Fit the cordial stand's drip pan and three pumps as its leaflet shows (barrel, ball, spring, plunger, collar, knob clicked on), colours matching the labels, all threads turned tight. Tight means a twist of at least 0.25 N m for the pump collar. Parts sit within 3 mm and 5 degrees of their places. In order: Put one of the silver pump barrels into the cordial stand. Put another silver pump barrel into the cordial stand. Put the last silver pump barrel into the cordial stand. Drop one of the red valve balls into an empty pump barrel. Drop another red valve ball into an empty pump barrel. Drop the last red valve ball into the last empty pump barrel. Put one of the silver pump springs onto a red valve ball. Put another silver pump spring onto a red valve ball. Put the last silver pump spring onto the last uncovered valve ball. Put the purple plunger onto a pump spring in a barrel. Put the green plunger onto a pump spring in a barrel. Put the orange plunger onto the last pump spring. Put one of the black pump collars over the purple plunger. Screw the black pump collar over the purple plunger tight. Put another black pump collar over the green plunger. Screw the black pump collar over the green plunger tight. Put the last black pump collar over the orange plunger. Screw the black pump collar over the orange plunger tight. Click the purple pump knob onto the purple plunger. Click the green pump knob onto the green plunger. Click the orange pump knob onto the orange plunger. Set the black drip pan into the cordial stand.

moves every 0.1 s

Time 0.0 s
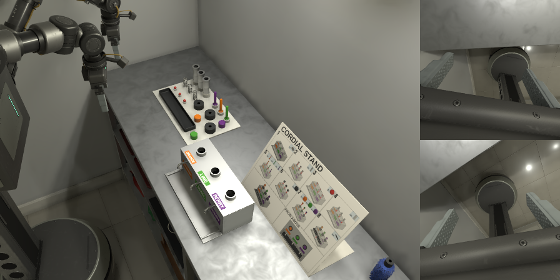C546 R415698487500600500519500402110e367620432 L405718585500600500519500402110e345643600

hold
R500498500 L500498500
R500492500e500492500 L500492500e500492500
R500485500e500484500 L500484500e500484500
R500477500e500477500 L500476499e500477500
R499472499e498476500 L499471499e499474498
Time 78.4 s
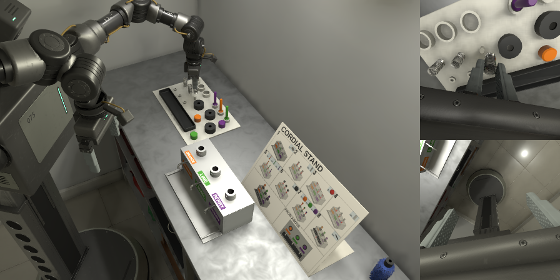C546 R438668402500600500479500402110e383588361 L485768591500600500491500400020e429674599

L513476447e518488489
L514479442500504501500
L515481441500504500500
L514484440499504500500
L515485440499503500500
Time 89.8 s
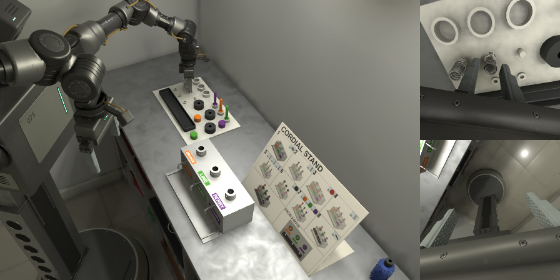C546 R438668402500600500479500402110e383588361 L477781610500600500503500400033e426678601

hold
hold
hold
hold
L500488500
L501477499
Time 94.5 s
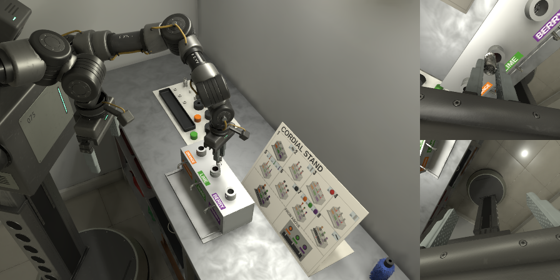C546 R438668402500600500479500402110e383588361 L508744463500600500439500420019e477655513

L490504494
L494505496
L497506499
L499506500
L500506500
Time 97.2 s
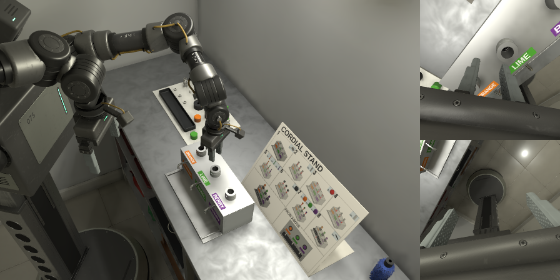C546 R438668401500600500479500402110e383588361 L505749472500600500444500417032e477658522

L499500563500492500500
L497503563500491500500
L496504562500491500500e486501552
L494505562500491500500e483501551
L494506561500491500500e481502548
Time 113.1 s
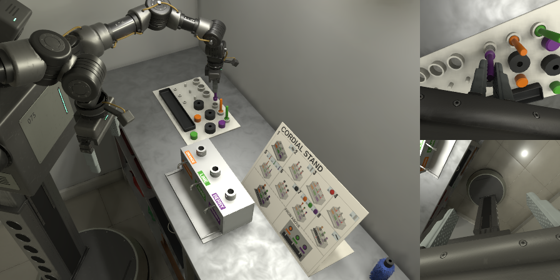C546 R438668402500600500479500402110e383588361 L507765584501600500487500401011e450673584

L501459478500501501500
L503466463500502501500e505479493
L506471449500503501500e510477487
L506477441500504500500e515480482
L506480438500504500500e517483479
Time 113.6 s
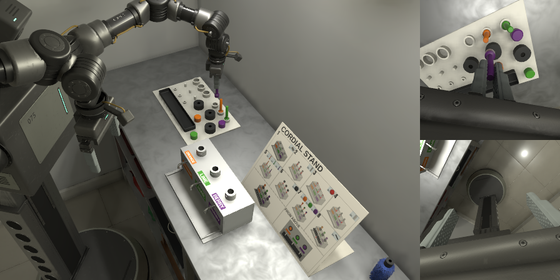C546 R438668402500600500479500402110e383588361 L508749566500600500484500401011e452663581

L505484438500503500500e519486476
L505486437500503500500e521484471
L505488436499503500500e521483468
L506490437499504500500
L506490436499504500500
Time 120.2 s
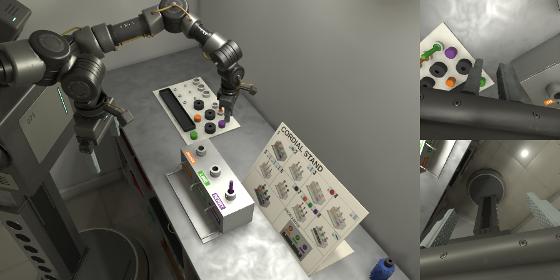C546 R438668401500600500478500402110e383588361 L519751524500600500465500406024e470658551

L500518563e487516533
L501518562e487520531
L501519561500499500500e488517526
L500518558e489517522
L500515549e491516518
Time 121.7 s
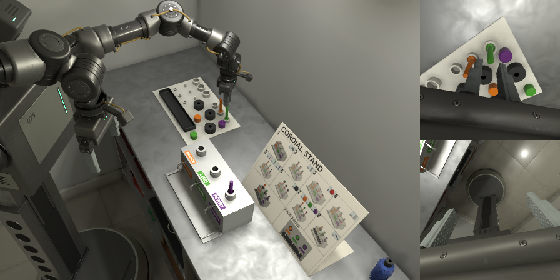C546 R438668402500600500479500402110e383588361 L519766560500600500467500406024e463671568

L499525499
L500524499
L500521500
L500516500
L500510500
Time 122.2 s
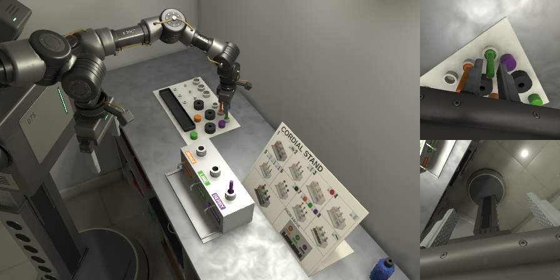C546 R438668402500600500479500402110e383588361 L519776560500600500467500406024e465677566

hold
hold
L499500500
L499500500500500500476
hold
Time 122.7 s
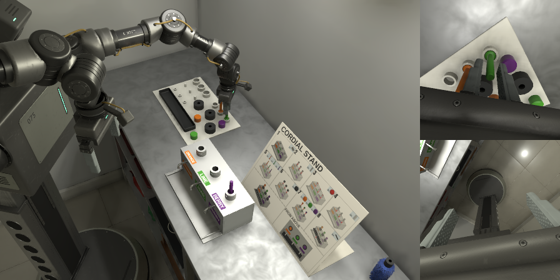C546 R438668402500600500479500402110e383588361 L519777560500600500467500406023e465678566

hold
hold
hold
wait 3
L500489500
L500478499
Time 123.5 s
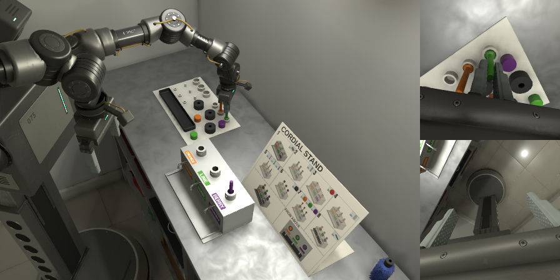C546 R438668402500600500479500402110e383588361 L519775560500600500467500406011e464678566

L500467497
L498463492500501501500e498475502
L497463478500503501500
L496465462500504500500
L495470449500505500500
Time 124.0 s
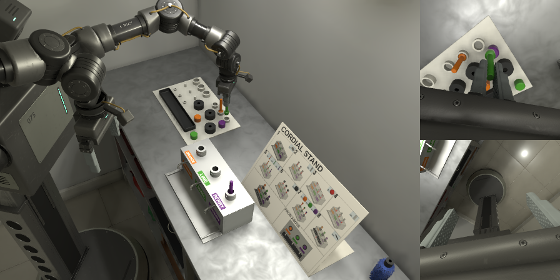C546 R438668402500600500479500402110e383588361 L518758550501600500464500407011e463667567

L495475444500506500500
L494479442500507501500
L494481441500507501500e512486475
L494483439499507501500e512486473
L493485439500507500500e513488469
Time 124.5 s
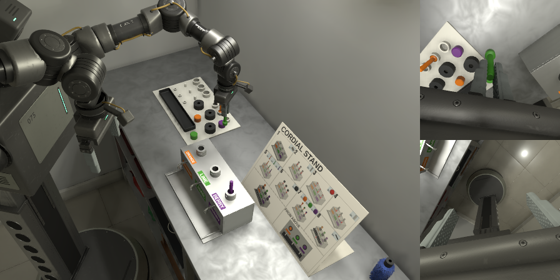C546 R438668402500600500479500402110e383588361 L515749523500600500454500411011e468660558

L493486439500506500500e513489466
L493486439500506500500e512484462
L493487438499507501500e511482458
L494488439500507500500
L494489439500507500500
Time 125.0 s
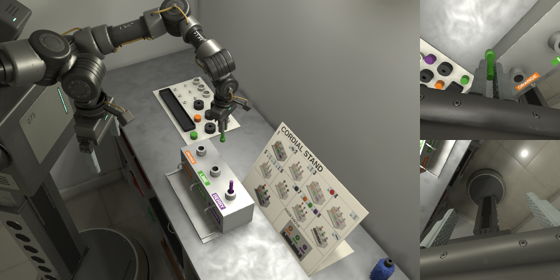C546 R438668402500600500479500402110e383588361 L512743494500600500444501417011e473654539

L493490439500507500500
L493491440499507500500
L494491442499506500500
L495493452499505500500
L496495466500504500500e500496469
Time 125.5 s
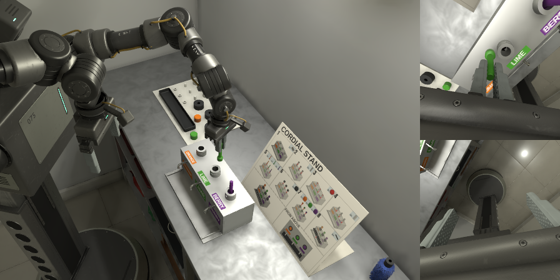C546 R438668401500600500479500402110e383588361 L509739468500600500436500423011e476652518

L498497482e499496482
L500498493
L500500500
hold
hold
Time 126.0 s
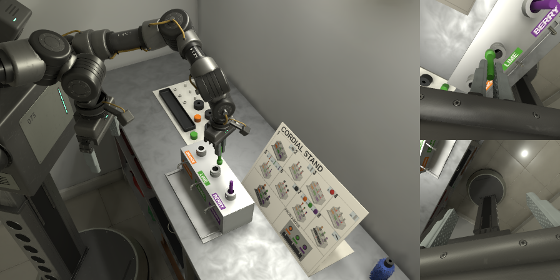C546 R438668402500600500479500402110e383588361 L509738465500600500435500424011e476651513

L496502497
L492504494
L490505492
L491505493
L494507496
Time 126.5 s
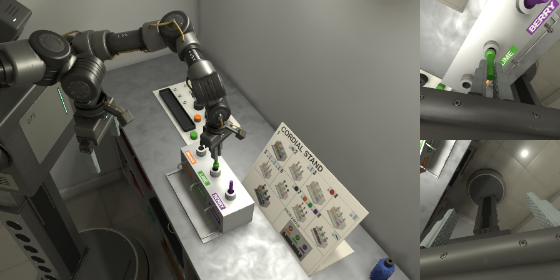C546 R438668401500600500479500402110e383588361 L505740462500600500435500424011e476653512

L498509498
L500510500
L500509500
L500506500
hold
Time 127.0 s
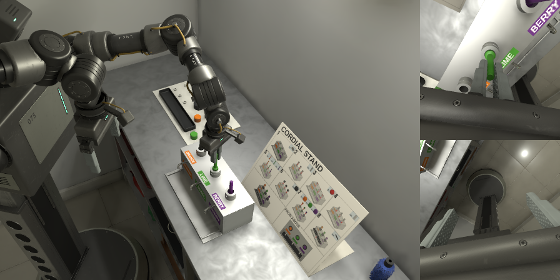C546 R438668401500600500479500402110e383588361 L505744462500600500435500424011e477655512

L500500500
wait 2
L500508500
L500514500
L499516500
L500512500500500500513
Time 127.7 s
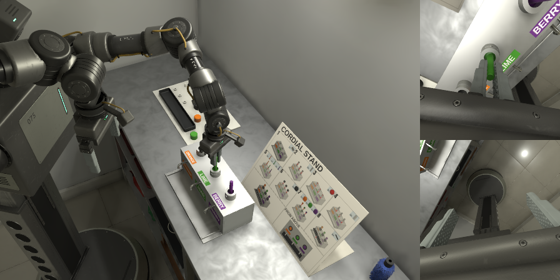C546 R438668401500600500479500402110e383588361 L505748462500600500435500424011e477658512

L500507500
hold
hold
hold
hold
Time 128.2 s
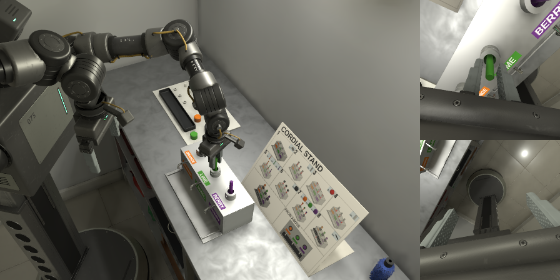C546 R438668401500600500479500402110e383588361 L505750461500600500435500424024e477659512

L500490501
L500479501
L500468501e496478502
L499467503e494472502
L500472513500498500500e493471510
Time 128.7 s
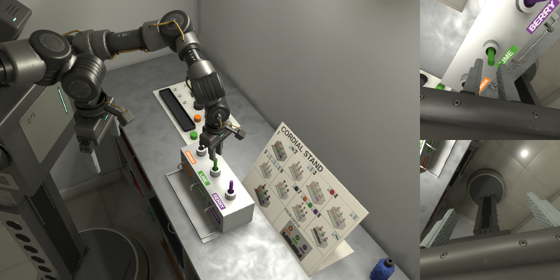C546 R438668401500600500478500402110e383588361 L505739462500600500435500424024e476652513

L501481527500496500500e494478522
L503491543500494500500
L504499554500494500500
L504506560500493501500
L504509561500493501500
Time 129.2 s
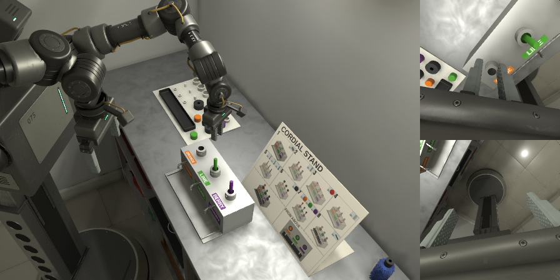C546 R438668402500600500479500402110e383588361 L507737485500600500443500418024e474647530

L504511559500493500500e491506546
L503512559501493500500e489506544
L503514558501493500500e488507542
L504515559500493500500
L504516558500493500500
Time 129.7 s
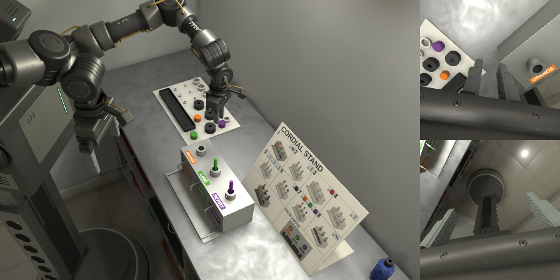C546 R438668401500600500478500402110e383588361 L509743512500600500453500412024e469651551

L504517560500492500500
L504517558500493500500
L503517558500493500500
L503517557501493500500
L503518558501492500500
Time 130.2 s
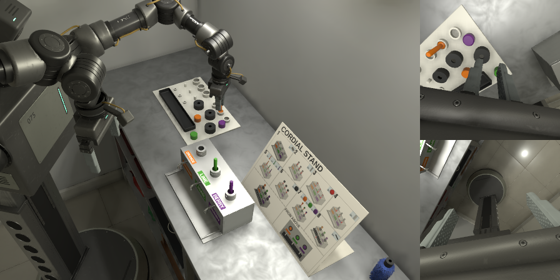C546 R438668402500600500479500402110e383588361 L511751540500600500464500407024e462658567

L504519558501493500500
L504519557500493499500
L504519555500493499500
L503517553500493499500e491519514
L502514543501495500500e494517510
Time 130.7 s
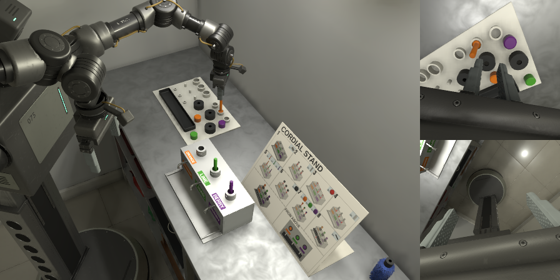C546 R438668402500600500479500402110e383588361 L513760566500600499475499403024e457666576

L502510531501496500500e498512504
L501505516
L501502506
hold
hold
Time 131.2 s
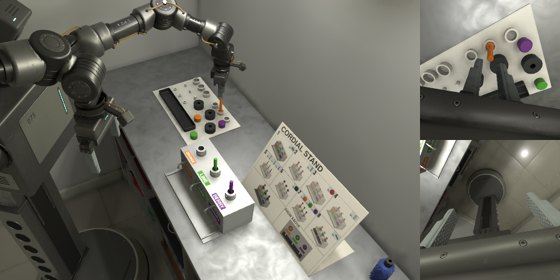C546 R438668401500600500479500402110e383588361 L513762572500600500477500403024e457669577

hold
L500508500
L500517500
L500524500
L500525499e502520498
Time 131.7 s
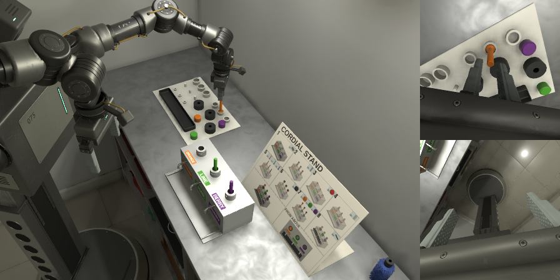C546 R438668402500600500479500402110e383588361 L513769572500600500477500403024e457672576

L500524500e503519498
L499522501
L500515500
L499510500
L500504499
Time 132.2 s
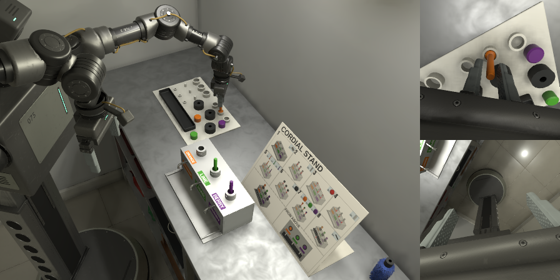C546 R438668402500600500479500402110e383588361 L513777572500600500477500403024e458678575

hold
hold
L500499500500500500476
hold
L500500500
hold
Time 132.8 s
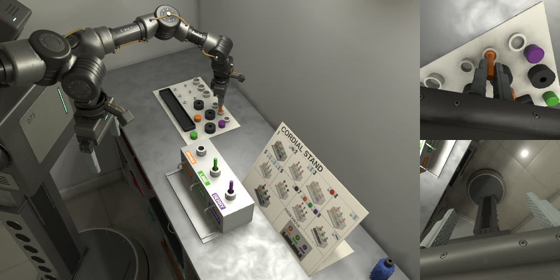C546 R438668402500600500479500402110e383588361 L513777572500600500477500403011e458679574

hold
hold
L500490500
L500478499
L499467494500501500500
L496463486500503500500
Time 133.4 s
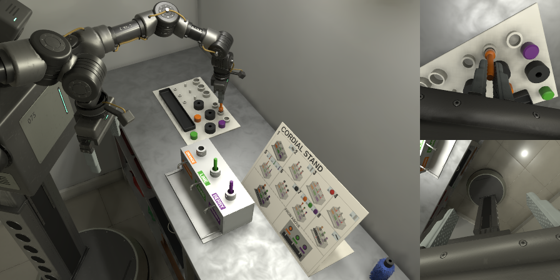C546 R438668402500600500479500402110e383588361 L513770572500600500477500403011e457675576

L494463471500505500500
L492465458500507500500e498479501
L490469448500509501500e502481496
L489473445500510501500e506481490
L489477443499510501500e509478485
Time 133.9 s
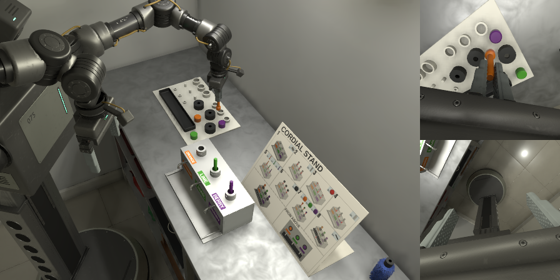C546 R438668402500600500479500402110e383588361 L509755553500600501465501406011e457666576

L489479442499510500500e512478480
L488480441499511500500
L488481441500511500500e514482475
L488483441500511501500e516479469
L489484441500510501500e516480467
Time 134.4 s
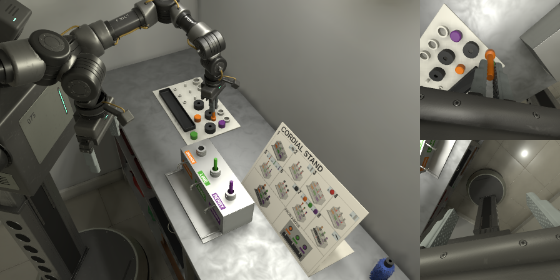C546 R438668402500600500478500402110e383588361 L504745525501600500450501414011e463656565

L488486441500511501500e516485465
L489487441499511500500e515489464
L488488441499511500500e515489461
L489489445500510500500
L491493454500508500500
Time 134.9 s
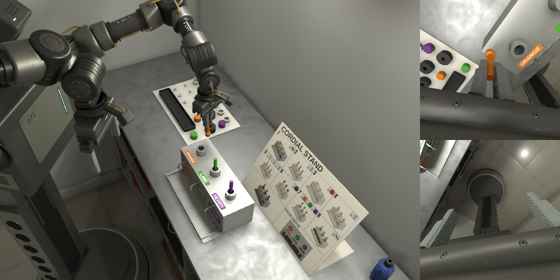C546 R438668402500600500478500402110e383588361 L498739498500600500435500424011e470649548

L493497466500506500500
L496500482
hold
L500500501
hold
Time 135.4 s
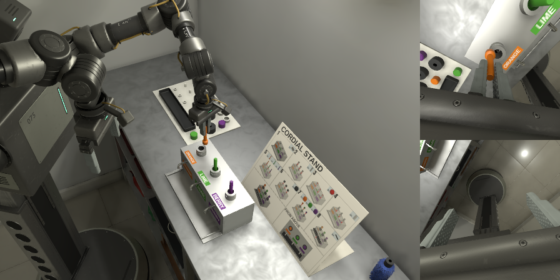C546 R438668401500600500479500402110e383588361 L496739489500600500431500427011e472649541

hold
L496502497
L492504494
L490505493
L491505493
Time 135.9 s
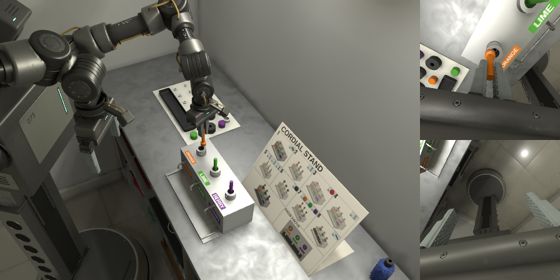C546 R438668401500600500479500402110e383588361 L494740487500600500431501427011e472650540

L494506496
L497509498
L499510499
L500510500
L500506500
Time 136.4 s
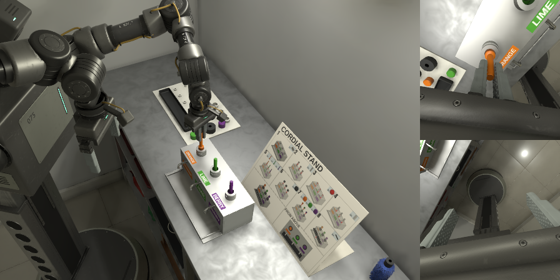C546 R438668401500600500479500402110e383588361 L492744486500600500431500427011e473652539

hold
hold
hold
L500508500
L500515500
L500517500
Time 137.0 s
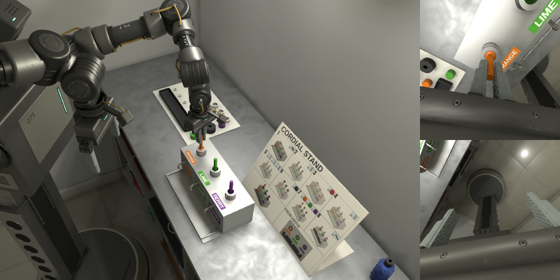C546 R438668401500600500479500402110e383588361 L492747486500600500431501427011e474655539

L500512500500500500513
L500506500
hold
hold
hold
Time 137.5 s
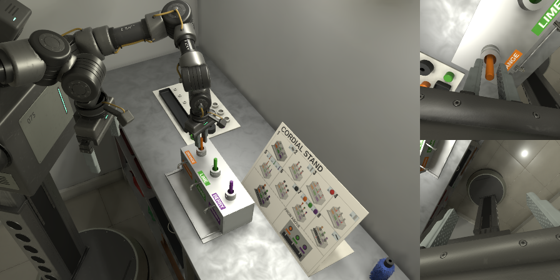C546 R438668402500600500479500402110e383588361 L492750486500600500431501427024e474657539

hold
L500490500
L500480500499500500536e496485501
L500469500e494478502
L500467502e493477502
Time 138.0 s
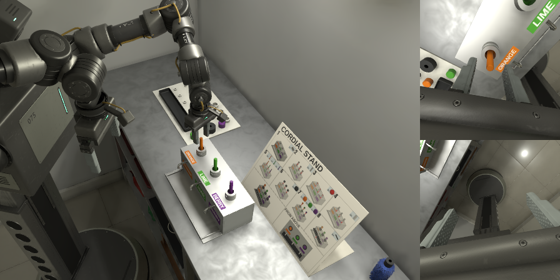C546 R438668402500600500479500402110e383588361 L493742486500600500431500427050e473652540

L503472509500499500500e492478505
L508483519501497500500e491481511
L513498533500495501500e491492520
L516510543500493501500e492504527
L515521549500493500500e493516531
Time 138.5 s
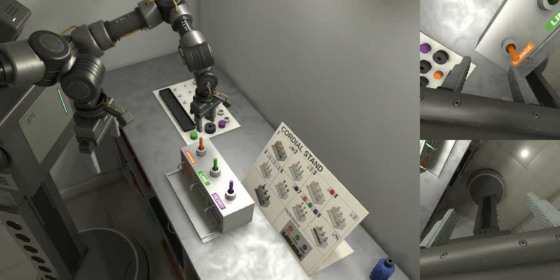C546 R438668401500600500478500402110e383588361 L498739499500600500437500423060e469646547

L514526550500492500500e493523533
L510531550500492500500
L508532548500492500500
L505534547501493499500
L504536546500493499500
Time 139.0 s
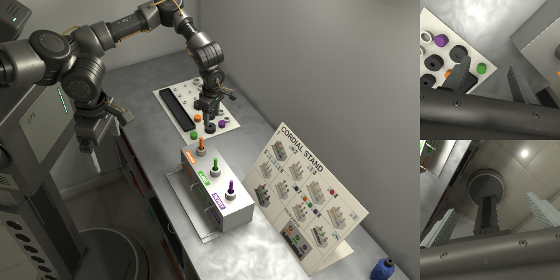C546 R438668401500600500479500402110e383588361 L502754522500600500447500415060e465658562

L501537545500493499500
L499539545500493500500
L497539542501494500500
L497539537500494500500
Re500500500 L497533527500496499500e491526514
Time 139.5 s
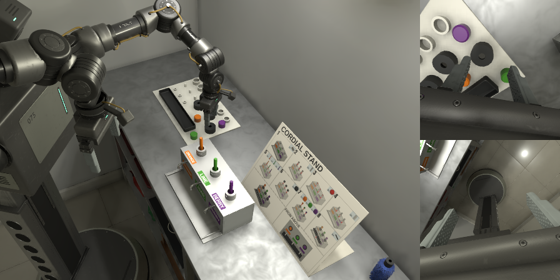C546 R438668402500600500479500402110e383588361 L502772542499600500456500410060e460669572

L497525517500497499500e493522511
L498514508
hold
hold
L500500499
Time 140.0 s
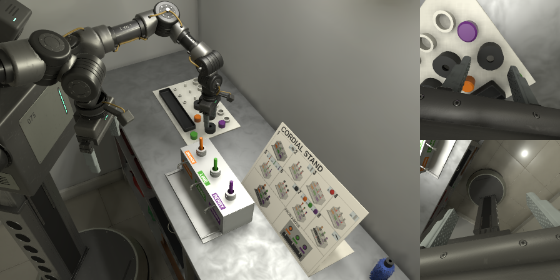C546 R438668402500600500479500402110e383588361 L501777545500600500457500410060e458675575

hold
L500506500
L499515500
L499524499
L500527499
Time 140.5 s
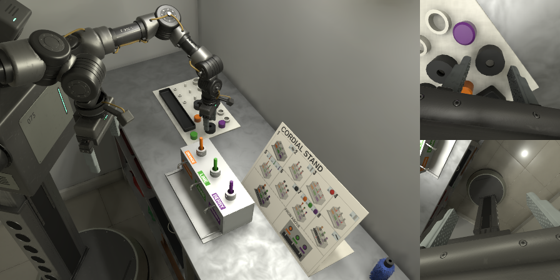C546 R438668402500600500479500402110e383588361 L501784545500600500457500410060e459678574

L500524499
L500517500
L499509500
L500503500500500500500
hold
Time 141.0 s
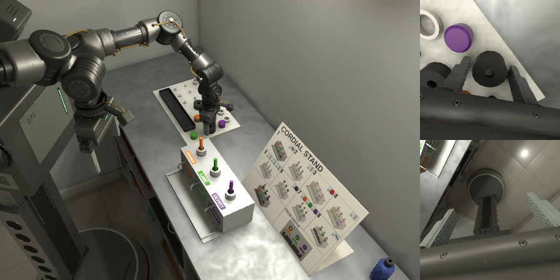C546 R438668402500600500479500402110e383588361 L501790545500600500457500410060e460683572

hold
L500500500500500500475
hold
hold
hold
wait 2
